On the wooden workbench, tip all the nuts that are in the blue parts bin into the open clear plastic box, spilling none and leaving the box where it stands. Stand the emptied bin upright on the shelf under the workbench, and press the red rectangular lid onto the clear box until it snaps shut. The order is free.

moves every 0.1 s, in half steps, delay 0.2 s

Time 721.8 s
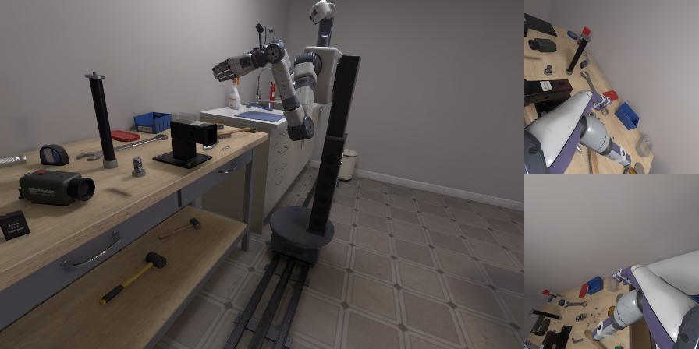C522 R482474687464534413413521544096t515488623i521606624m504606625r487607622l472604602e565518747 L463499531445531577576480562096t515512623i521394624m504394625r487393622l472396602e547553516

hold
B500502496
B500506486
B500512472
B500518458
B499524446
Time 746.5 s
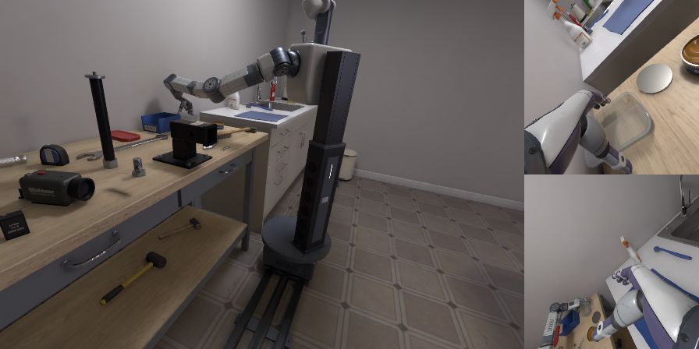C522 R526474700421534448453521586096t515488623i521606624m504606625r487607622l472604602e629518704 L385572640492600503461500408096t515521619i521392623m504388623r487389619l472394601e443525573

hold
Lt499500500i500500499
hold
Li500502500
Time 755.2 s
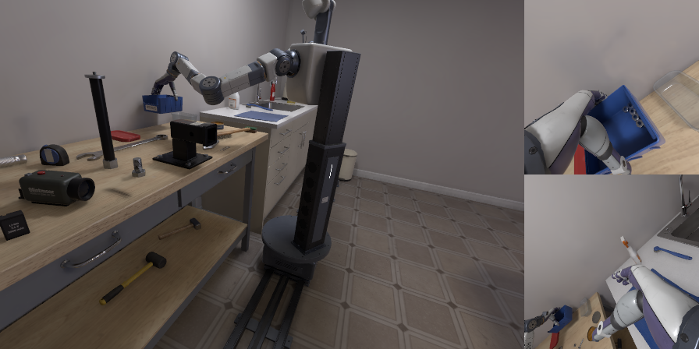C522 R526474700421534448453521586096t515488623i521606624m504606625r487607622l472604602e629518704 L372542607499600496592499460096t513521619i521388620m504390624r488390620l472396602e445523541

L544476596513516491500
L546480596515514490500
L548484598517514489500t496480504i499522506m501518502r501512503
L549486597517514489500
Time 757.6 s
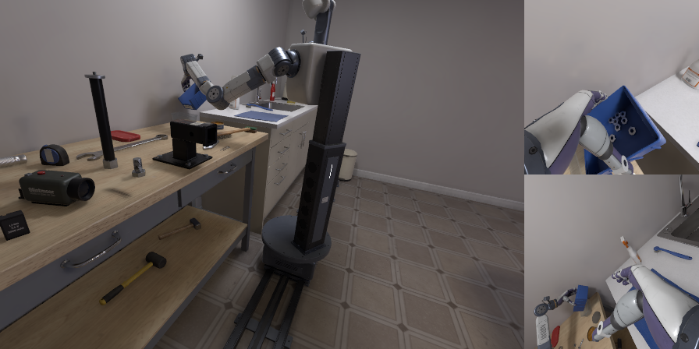C522 R526474700421534448453521586096t515488623i521606624m504606625r487607622l472604602e629518704 L396534658540579546579496439096t516522619i521389620m504391624r487391620l472397603e448535571

L476494475531494475500t495478505i499518505m502516502r501512503
L477496472531496475500
L476496470531496475500
L477500472530496473500
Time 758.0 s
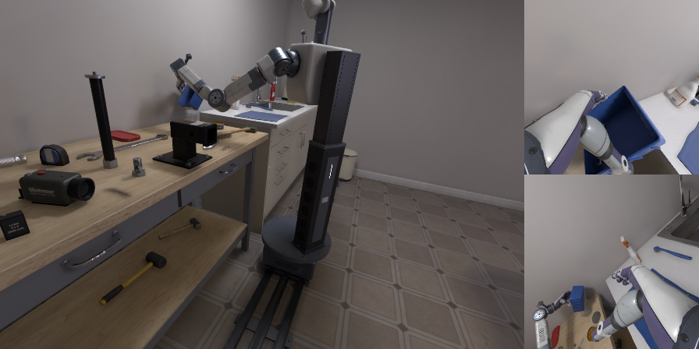C522 R526474700421534448453521586096t515488623i521606624m504606625r487607622l472604602e629518704 L391532653551559563580494441096t516522619i521389620m504391624r487391620l472397603e450538569

L477504472530494473500
L477508469530494476500
L477512469531494477500
L481512472527496480500
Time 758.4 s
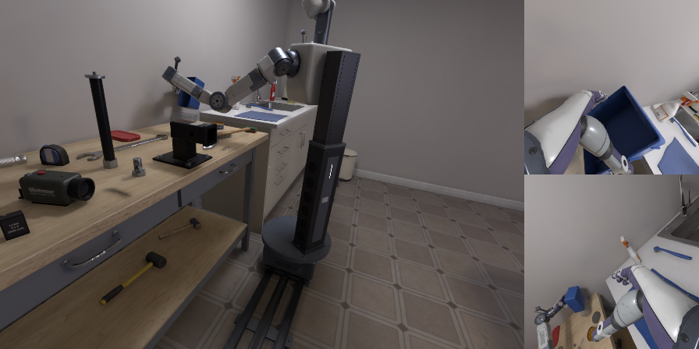C522 R526474700421534448453521586096t515488623i521606624m504606625r487607622l472604602e629518704 L386532648557534575581491442096t515522619i521389620m503391624r487391620l472397603e452540570

L486510478521496484500
L490506485514498488500
Li499517505m503516502l500502501
L499500498503500498500
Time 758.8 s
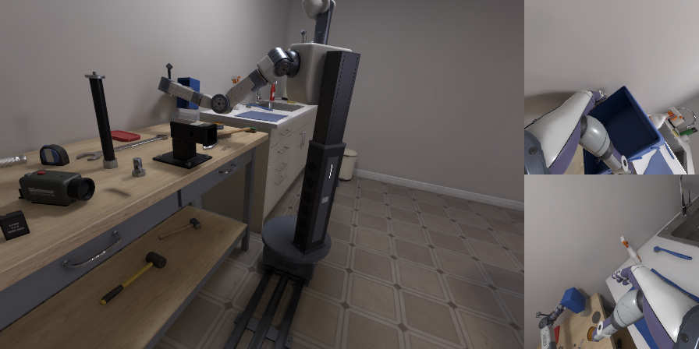C522 R526474700421534448453521586096t515488623i521606624m504606625r487607622l472604602e629518704 L383533643558516580581491443096t515522619i521389620m503391624r487391620l472396603e453541570

hold
hold
hold
L499500496506498498500
L498504489511496495500
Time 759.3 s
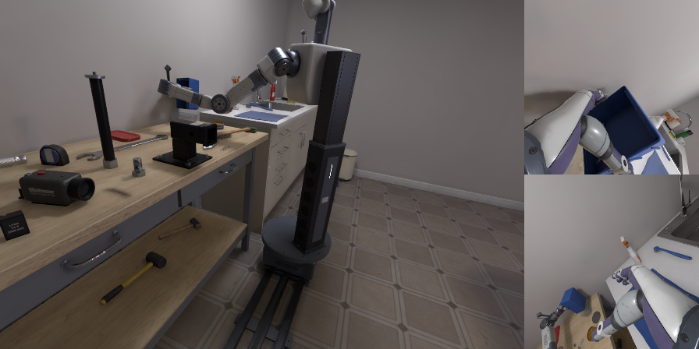C522 R526474700421534448453521586096t515488623i521606624m504606625r487607622l472604602e629518704 L383534643558514580581491442096t515522619i521388620m504391625r487391620l472397603e453541571

L496508486514496493500
L496506486514496493500
L496504486514496493500
L497506488514496493500
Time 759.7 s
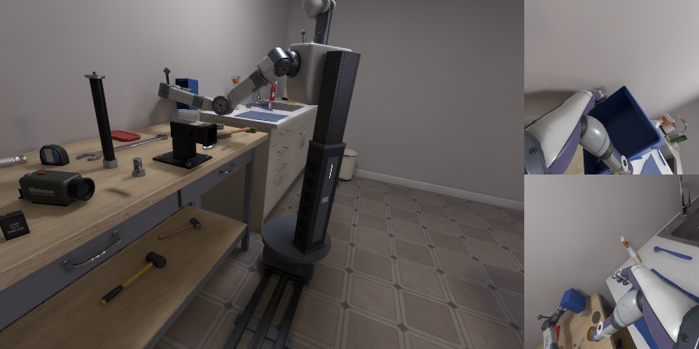C522 R526474700421534448453521586096t515488623i521606624m504606625r487607622l472604602e629518704 L382534641556505582582492444096t515522619i521388620m504391625r487391620l472397603e454543571

L497506488516496492500
L497506488516496492500
L496506486514496493500
L496506486514496493500
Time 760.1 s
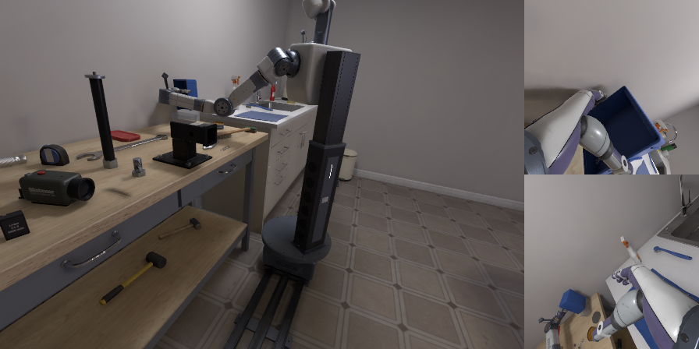C522 R526474700421534448453521586096t515488623i521606624m504606625r487607622l472604602e629518704 L381535638554494584584494446096t515522619i521388620m504391625r487391620l472397603e456545572

L497508488514496493500
L498506489514496493500
L497506488514496493500
L497506488514496493500i499516505r502513503l499502501
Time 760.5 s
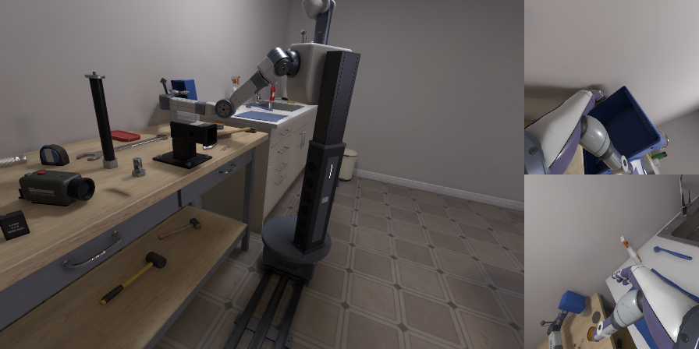C522 R526474700421534448453521586096t515488623i521606624m504606625r487607622l472604602e629518704 L380537636551483584585495448096t515522619i521388620m504391625r487391620l472397603e457546572

L497506488514496493500
L495506489514496493500
L496506491513498491500
L497504492512500492500
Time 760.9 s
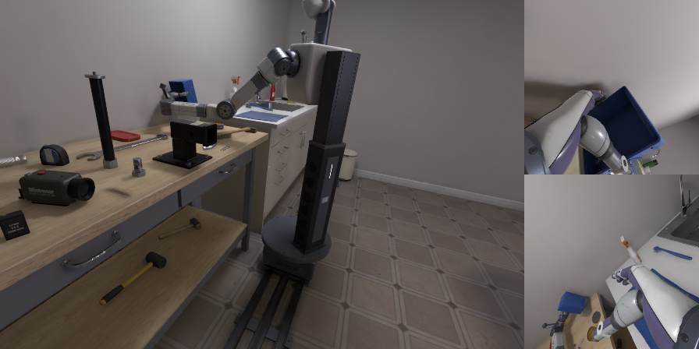C522 R526474700421534448453521586096t515488623i521606624m504606625r487607622l472604602e629518704 L379538633548473584586496450096t515522619i521388620m504391625r487391620l472397603e459547573

L497506492513500494500
L496504493511500495500
L496506493510500493500
L495504492510500493500
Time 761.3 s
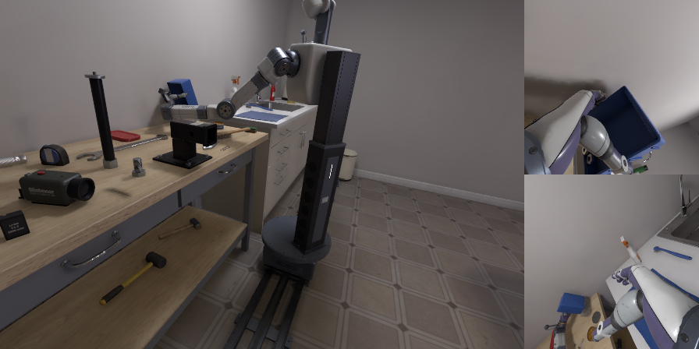C522 R526474700421534448453521586096t515488623i521606624m504606625r487607622l472604602e629518704 L378539632546464581586496449096t515522619i521388620m504391625r487391620l472397603e458547574

L496506491513500494500t496478505r501513503l500503502
L497506492511500495500
L497508492510500493500
L496506493510500493500
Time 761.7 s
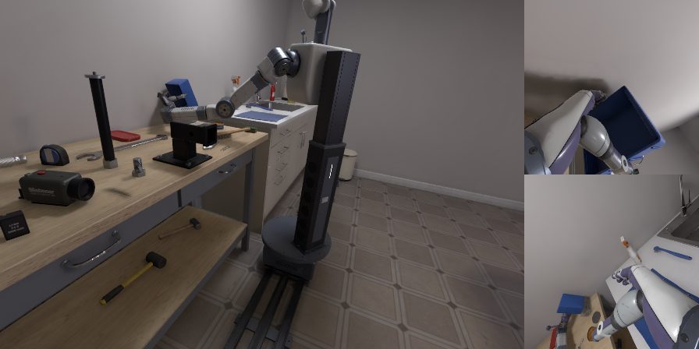C522 R526474700421534448453521586096t515488623i521606624m504606625r487607622l472604602e629518704 L377540630544456578586496449096t515521619i521388620m504391625r487391620l472398603e457545575

L496506493510500493500
L496504493511500495500
hold
hold
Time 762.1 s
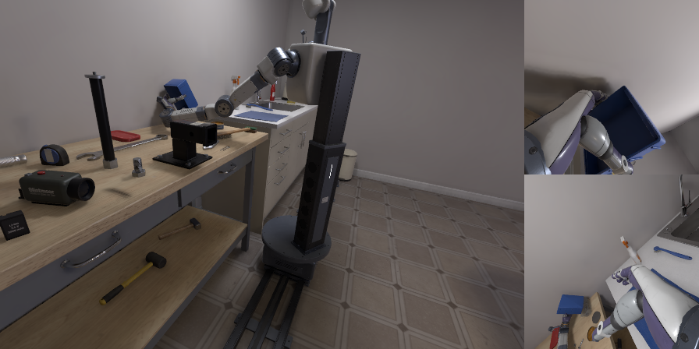C522 R526474700421534448453521586096t515488623i521606624m504606625r487607622l472604602e629518704 L376541628542449575586496449096t516522619i521388620m504391625r487391620l472398604e455543575

hold
L503492505492502503500
L506486513486504507500
L510476519480504513500
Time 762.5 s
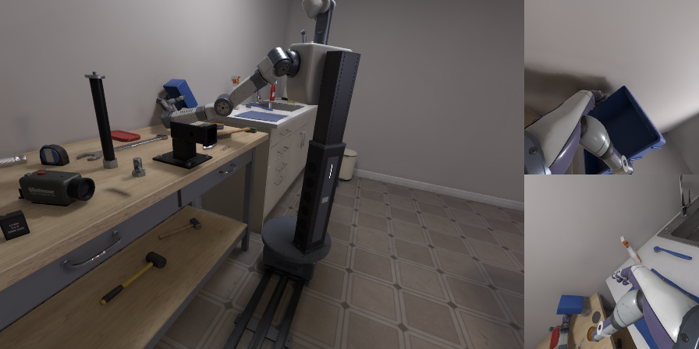C522 R526474700421534448453521586096t515488623i521606624m504606625r487607622l472604602e629518704 L376541628543449575586496449096t516521619i521388620m504391625r487391620l472398604e455543575

L512470526473506518500
L513464527470508520500
L514460529468508521500
L514462529467506519500
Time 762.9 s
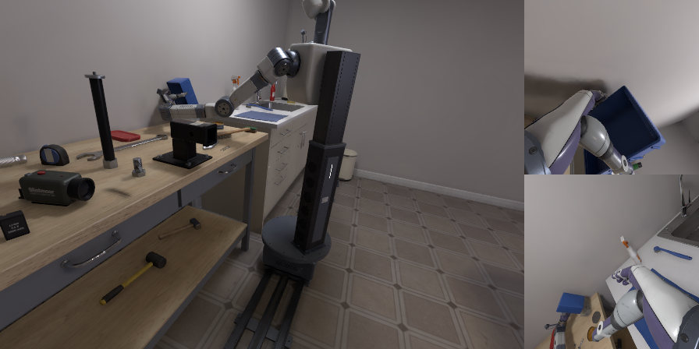C522 R526474700421534448453521586096t515488623i521606624m504606625r487607622l472604602e629518704 L378536633551469580584496446096t516521619i521388620m504391625r487391620l472398604e456544574

L515464531467506519500
L518466531467506522500
L521466532468506524500
L521470532468504524500
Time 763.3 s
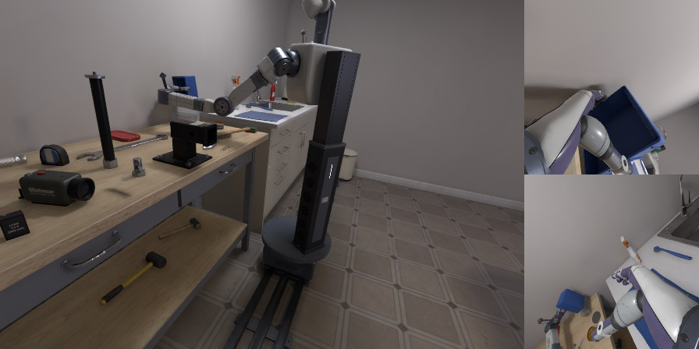C522 R526474700421534448453521586096t515488623i521606624m504606625r487607622l472604602e629518704 L382530640557496582582495443096t516521619i521388620m504391625r487391620l472398604e454543572

L524472532469504523500
L524472532469504523500
L526472528470506524500
L527468516469506525500
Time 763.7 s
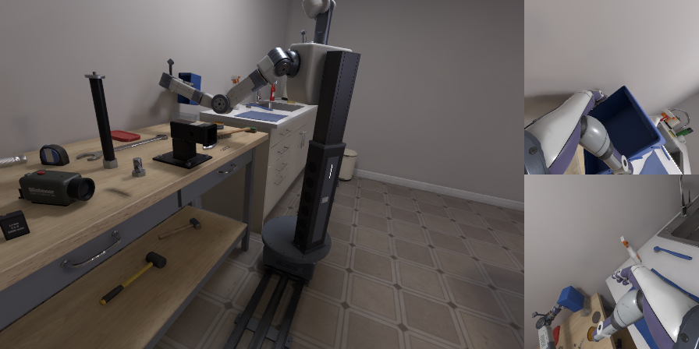C522 R526474700421534448453521586096t515488623i521606624m504606625r487607622l472604602e629518704 L387525646558524578581496441096t516521619i521388620m504391625r487391620l472398604e452541571

L531462499470504527500
L537454476473504528500
L541450454475506528500t495478505l501503501
L544442433476508530500
